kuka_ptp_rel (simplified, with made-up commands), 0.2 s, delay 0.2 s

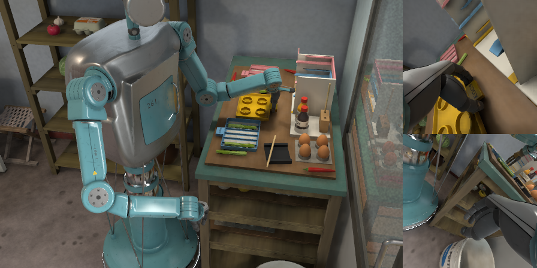R joints 27 32 -54 85 72 -56 -70, 351 -117 683, 0 0 -100, -10 100 0, 19, tips 15 30 124, 24 64 125, 6 64 126. L joints 16 16 26 95 -28 -103 73, 355 558 817, 0 0 -100, 33 -94 0, 60, tips 15 -9 124, 23 -84 126, 7 -84 126. Torso joints 322. Base. Camera 891 -976 1836, -42 69 -59, 87 50 -3

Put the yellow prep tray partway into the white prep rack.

R: GRIP(19.3)
L: GRIP(56.4)
L: SET_thumb({thumb_x -0.5, thumb_y -3.4, thumb_z 0.1})
L: SET_index({index_x 0.0, index_y 2.2, index_z 0.0})
L: SET_middle({middle_x 0.0, middle_y 3.2, middle_z 0.0})
